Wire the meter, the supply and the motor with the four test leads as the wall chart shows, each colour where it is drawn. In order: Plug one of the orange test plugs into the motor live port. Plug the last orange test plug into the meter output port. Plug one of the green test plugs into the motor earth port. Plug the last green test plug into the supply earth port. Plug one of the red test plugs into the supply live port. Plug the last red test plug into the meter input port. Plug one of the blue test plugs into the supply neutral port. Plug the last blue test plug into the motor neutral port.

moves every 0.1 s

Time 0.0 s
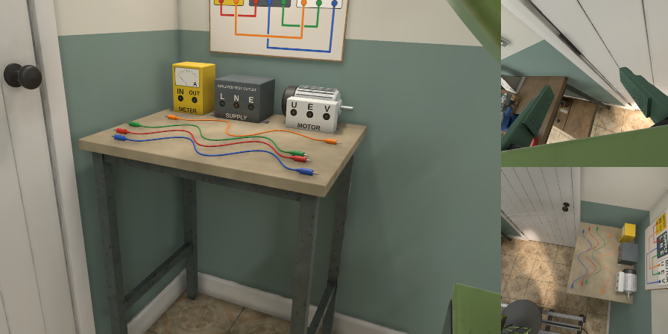C521 R341521339415545474491538592104e463402332

hold
B500499497
B500497488
B500495476
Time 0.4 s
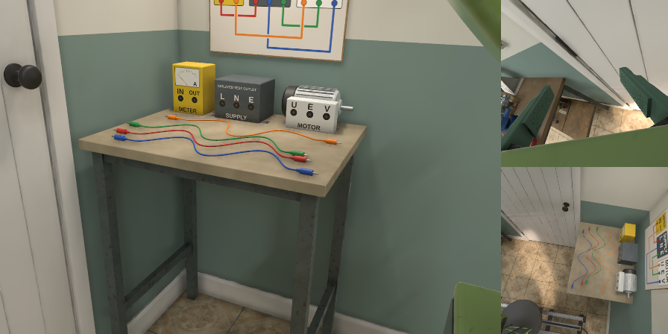C521 R343521346414545476494538592104e464402334

B500492464
B501489454
B501487445
B501485437
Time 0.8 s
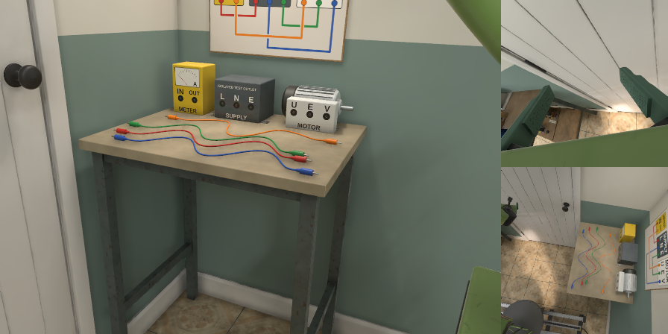C521 R353521379412545486505538592104e473403353

B503484431
B504483426
B504482423
B506482422
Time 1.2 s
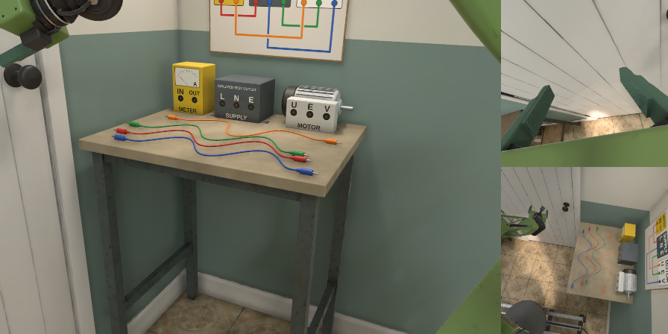C521 R385521441411545509528538588104e492403383

B507483424
B507484427
B508486431
B508488437
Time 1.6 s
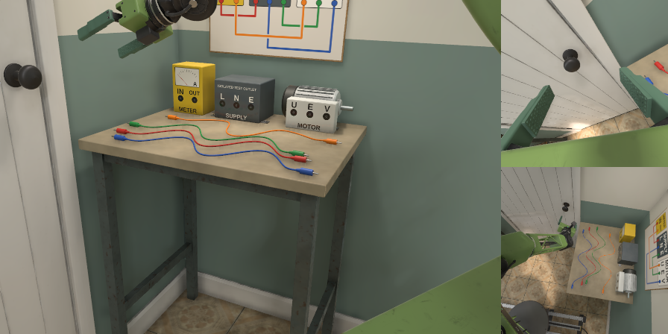C521 R423521488415545528546538580104e515402409

B507490446
B506492456
B505494466
B503496477
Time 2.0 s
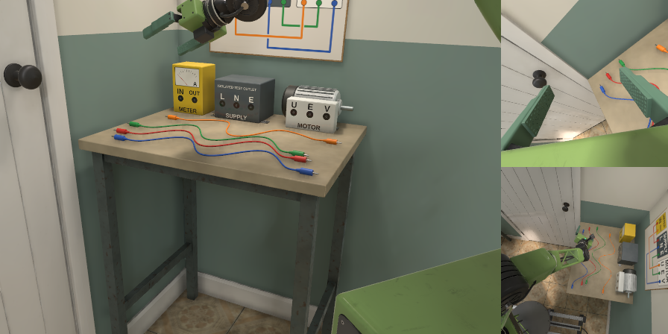C521 R446521510419545537555538574104e532403422

B501498489
hold
hold
hold
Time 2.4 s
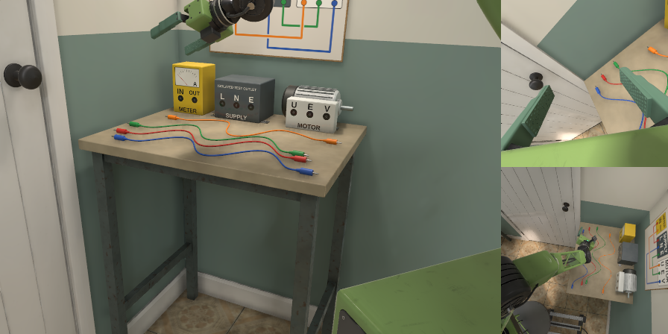C521 R450521513420545539557538573104e534403424

hold
hold
R504501501501501497460
R508503502502502494460
R513504503503503490460
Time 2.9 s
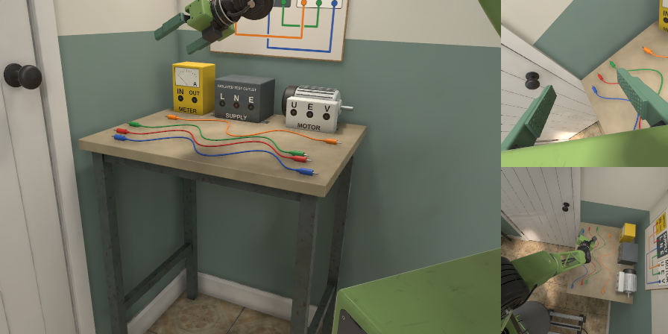C521 R452522513422548541559534573089e535402423

R518506504504504486460
R521507504504505483460
R522508505504505482463
R523508505503504482500
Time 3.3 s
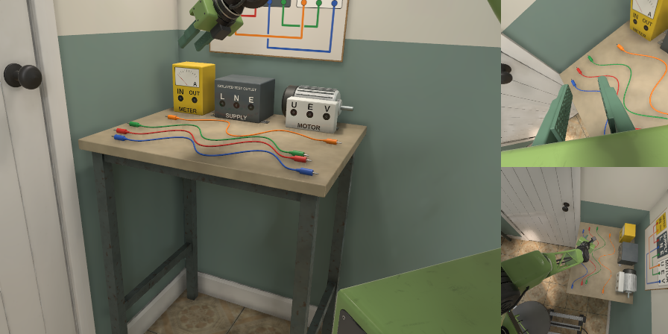C521 R461525515438562548570515570032e536398418

R524508505503504481500
R525508504503504481500
R524509504502503481500
R525509505501503481500
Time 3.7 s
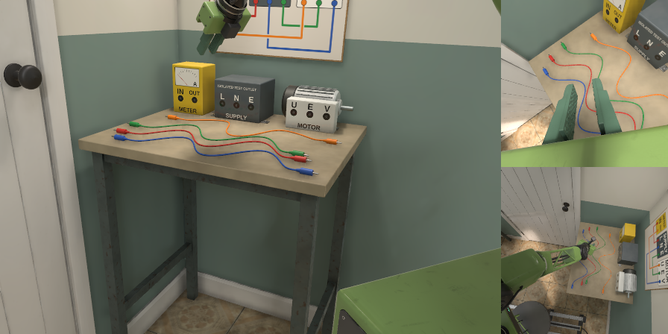C521 R471528516459575553574493567024e535396415

R526509505500503481500
R526509504500503481500
R526508503499503481500
R526509503498502480500
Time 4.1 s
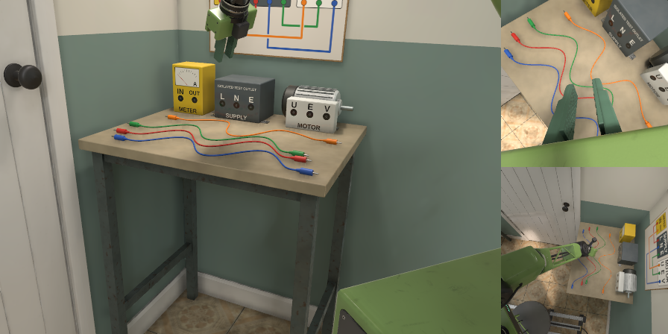C521 R483532518484583553572474564024e534397415

R527509503498502480500
R527510503497503481500
R527511503496503482500
R527511503494502482500
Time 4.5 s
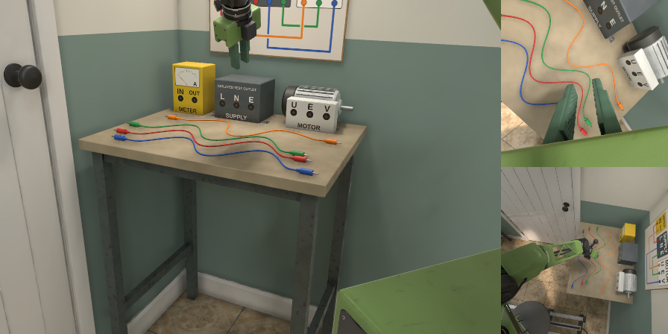C521 R495536518509587548565458564024e531400418

R528511503493502482500
R529511502493502482500
R529512502492502482500
R528512501491502483500
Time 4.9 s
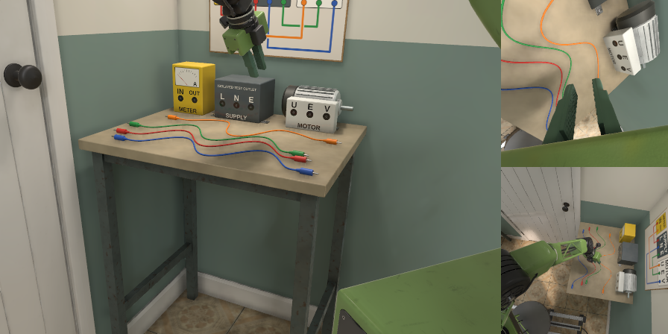C521 R507541519533587537554451568024e528405424

R528513501490502484500
R529514501489503484500
R529514501488503485500
R529514501487502486500
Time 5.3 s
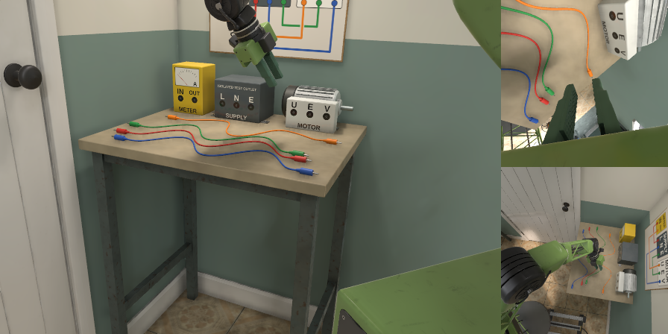C521 R519547518553582521546452575024e526413433

R529514501486502487500
R529515501485503488500
R529517500485503489500
R530517500484503491500
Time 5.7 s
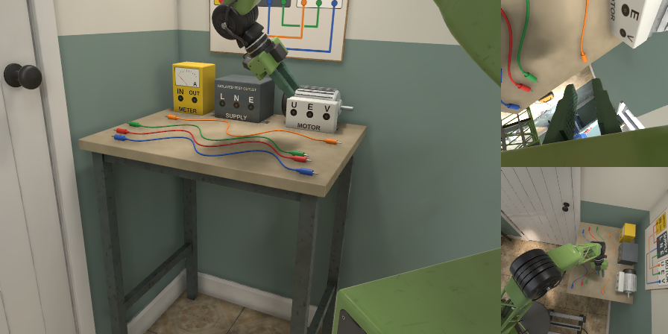C521 R532553518566575501541463583024e526424444

R529518500483502492500
R530520501483502493500
R531521501482503495500
R531521501482503497500
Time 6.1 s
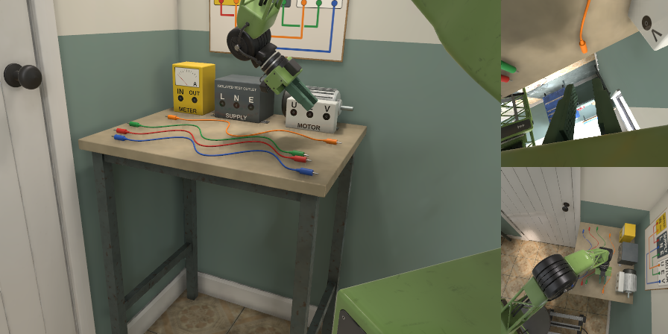C521 R545562518572566479542482589024e531437457

R528521501484502499500
R521517500489501500500
R514512501493501501500
R507505500496500501500
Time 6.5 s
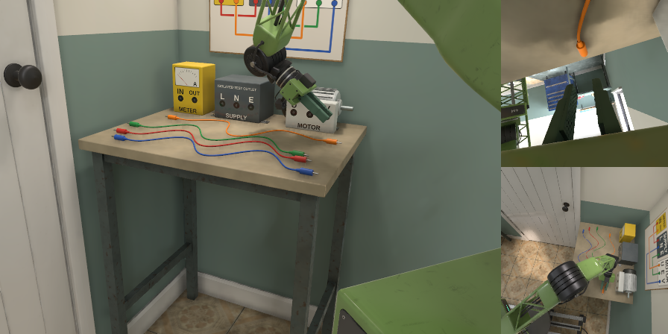C521 R555569518571562466544499590024e536445465

R503502500
hold
hold
R503510501501500502500
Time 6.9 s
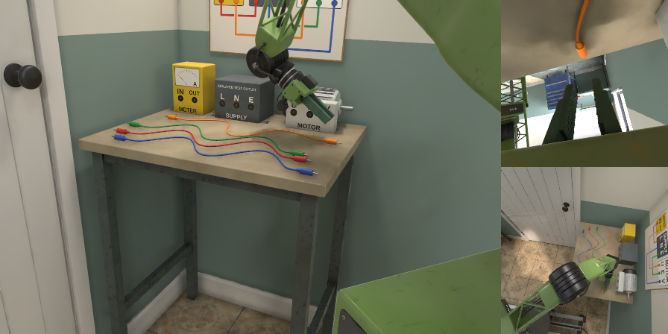C521 R556569518571561466543500590024e536446465

R506519501502499504500
R507527501502499504500
R506528501502499504500
R504524501
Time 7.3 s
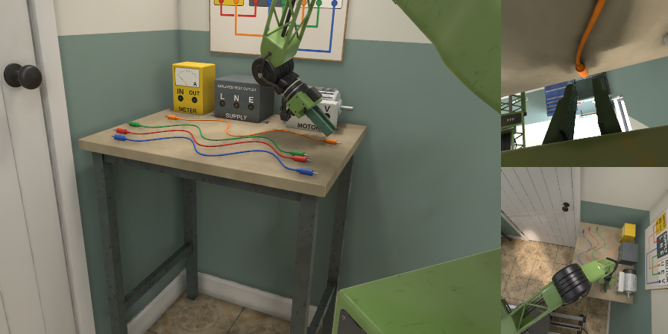C521 R558580518568566468542500591024e538449468

R502516500
R500509500
hold
hold
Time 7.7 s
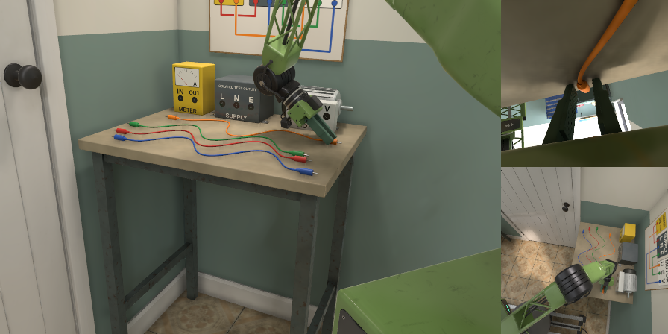C521 R559584518568567469542500591024e538452470

R500500500500499500476
hold
hold
hold
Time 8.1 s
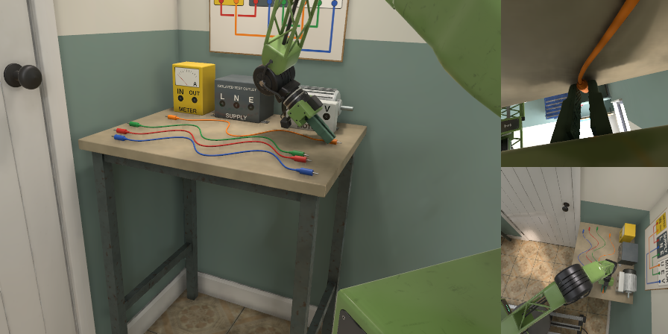C521 R559584518568567469541500591012e538451470

hold
hold
hold
hold
R500491500
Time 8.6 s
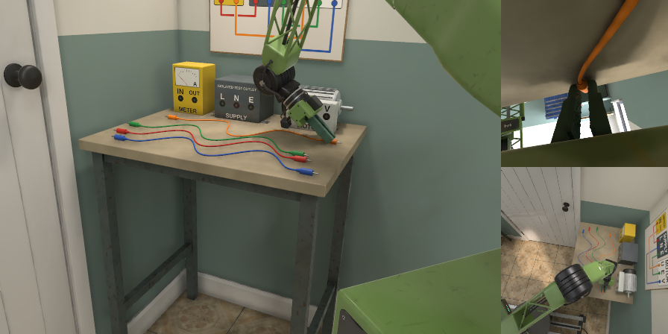C521 R559584518568567469541500591012e538451470

R499482501500499500500
R496476505500493499500
R492477509499487498500
R489480510499483497500
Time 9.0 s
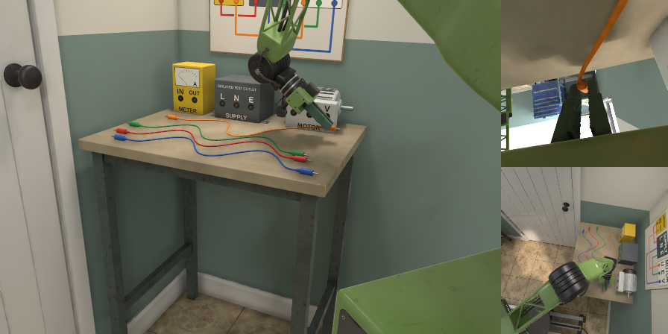C521 R557575520571566476532500595012e536445465

R489485512500481497500
R488488513500481497500
R488489512500481497500
R487490512500481498500
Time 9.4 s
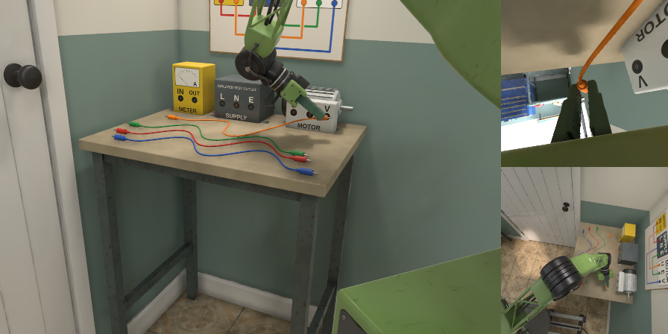C521 R552569526578562499501500600012e531441460

R488491512500481499500
R488492512501481499500
R487493512501481499500
R486494512500481500500
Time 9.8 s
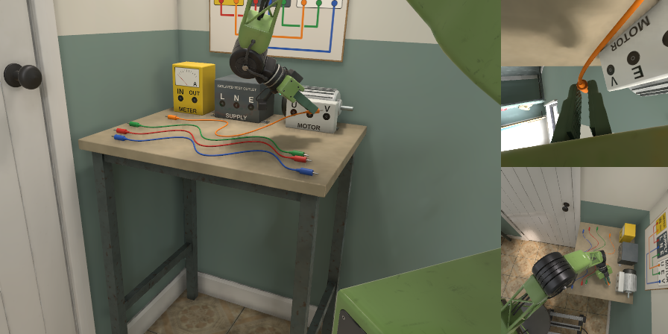C521 R546566532576561522473500596012e527436455

R486495512500481500500
R486495512500481500500
R486496512500481501500
R486497512500481501500
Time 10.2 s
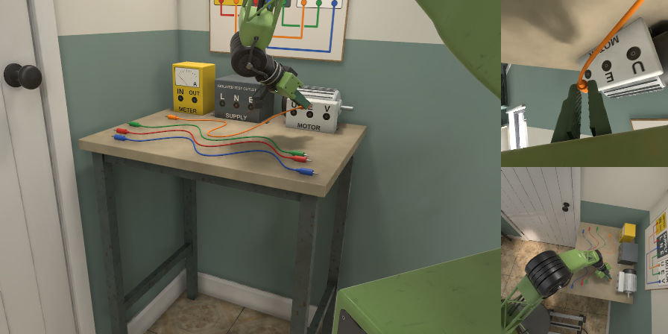C521 R540564538567561542447500585012e526431451

R486498511499481501500
R486499511499481502500
R486499511499481502500
R485500511498481502500
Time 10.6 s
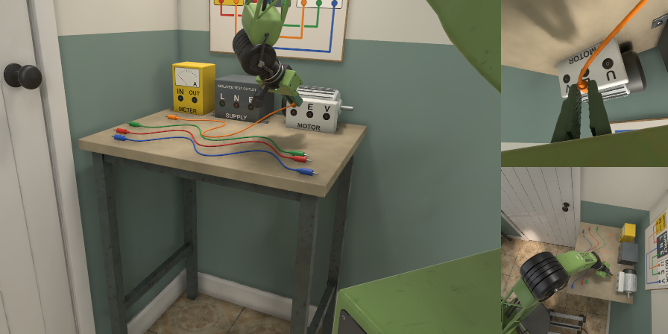C521 R534563543551563558425500566012e528427448

R485501511498481502500
R487501511498482502500
R487501509498484502500
R490501506498488501500
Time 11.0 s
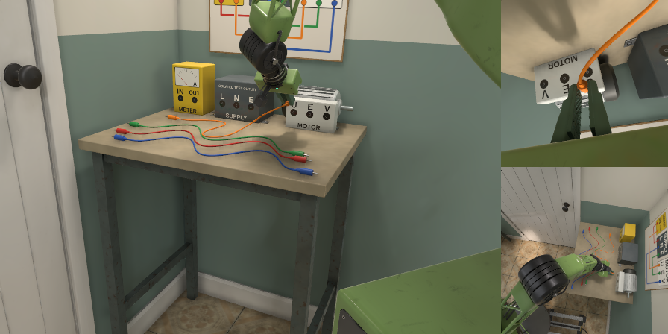C521 R529564547536566566412500547012e532425448

R494501504499492501500
R497501502499496501500
R499500501500498500500
hold
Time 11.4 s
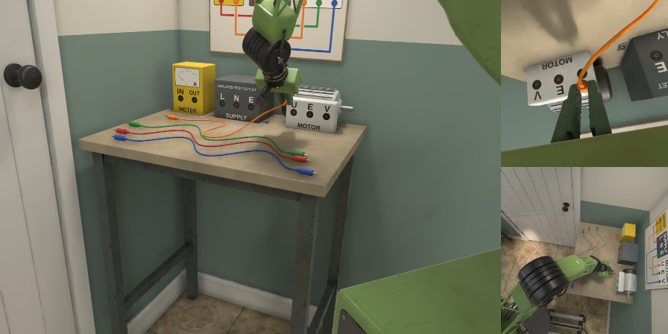C521 R527564548530567568408500540012e533424447

R500501500
R501502500
R502508501
R504516503
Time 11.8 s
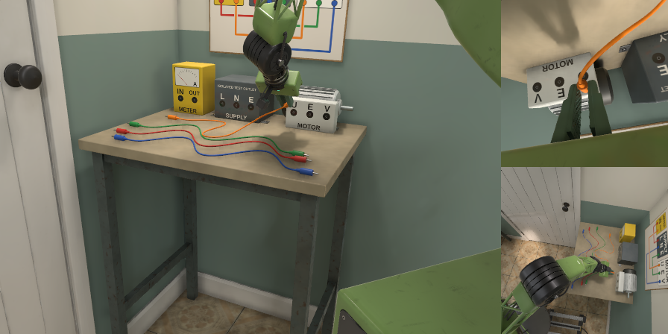C521 R528567548530567568408500540012e533425448

R506521506
R506521508501499500500
R505514508
R504505508
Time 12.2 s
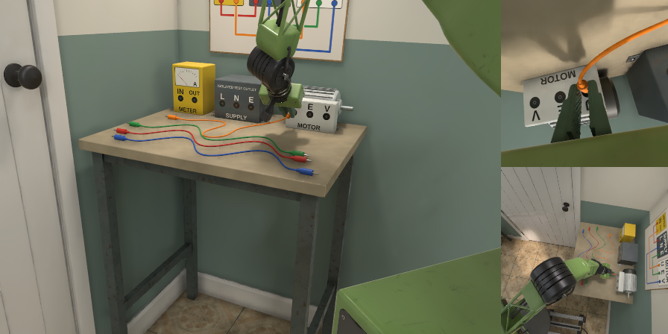C521 R531574551529566569408500539012e533432454

R504499507
R503500507
R503500507
R503500507
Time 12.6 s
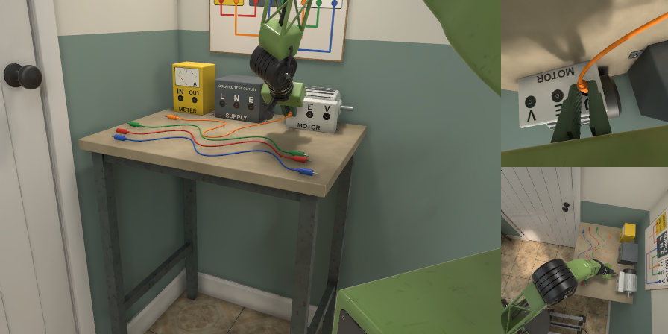C521 R532574554529566569408500539012e535432455

R503500509
R503500510
R504500510
R504500512
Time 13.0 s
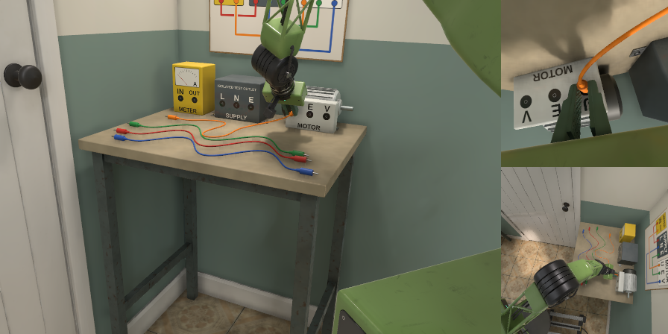C521 R533574556529567568408500539012e536433456

hold
hold
R500500503
R499500499
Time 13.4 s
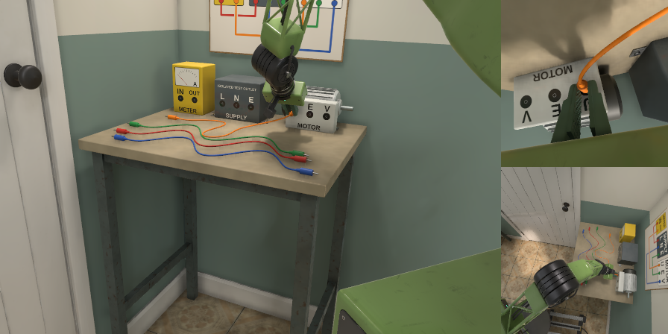C521 R533574556529567568408500539012e536433456

R499500499
hold
hold
R500500500500500500512
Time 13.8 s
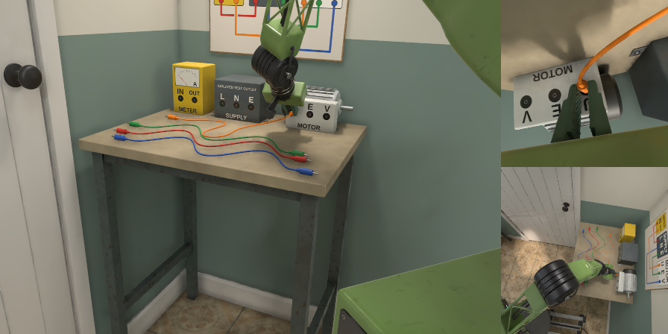C521 R533574556529566569408500539012e536433456

hold
R500500499
hold
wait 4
R499500500
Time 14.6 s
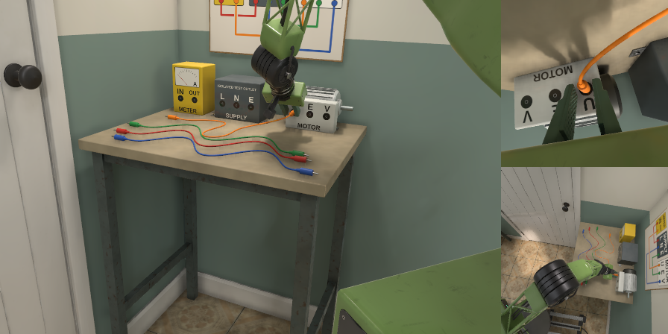C521 R533574556529566569408500539024e536433456

hold
hold
hold
R499492497
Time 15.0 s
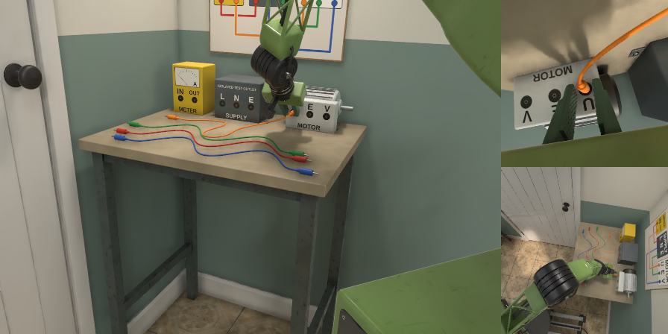C521 R532574556529566569408500539024e535433456

R496484496
R486480497501495499500
R475482502502489499500
R468486505503485499500
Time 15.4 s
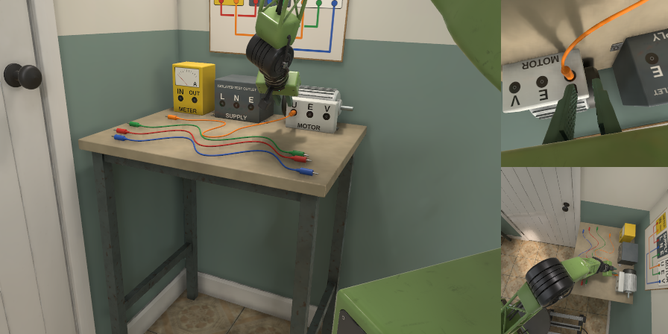C521 R525565556522565573404500529024e534428451

R465492508503483500500
R463496509502482500500
R463496509502481500500
R462497508503481500500
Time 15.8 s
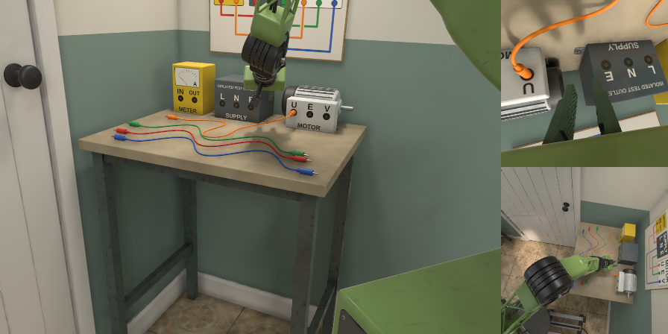C521 R509563560502562579400501503024e533428451

R462500508502482501500
R462500508501482501500
R463500509501481501500
R463502508501481501500
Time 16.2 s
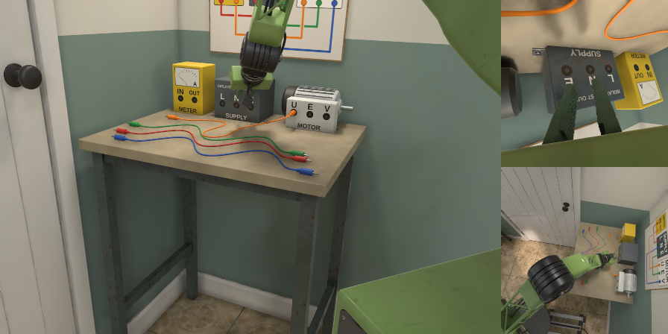C521 R495563563484560578402500479024e531431452

R464502507501482501500
R466503506501483501500
R467503507501484501500
R469504506500484500500
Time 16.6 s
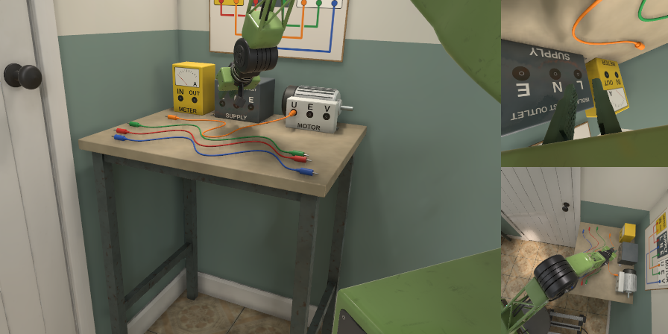C521 R478565568462559571412500453024e530436456

R470504505500485500500
R472504505500486501500
R471506505499486501500
R472505505499485500500
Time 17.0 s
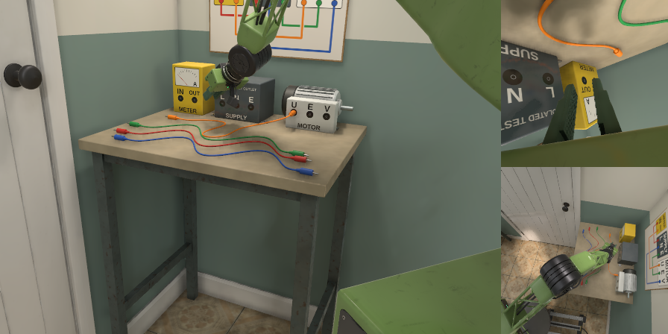C521 R467566570450560563422500438024e529442460

R472506505500485500500
R471506505500486500500
R471507504499486500500
R470508504499485500500
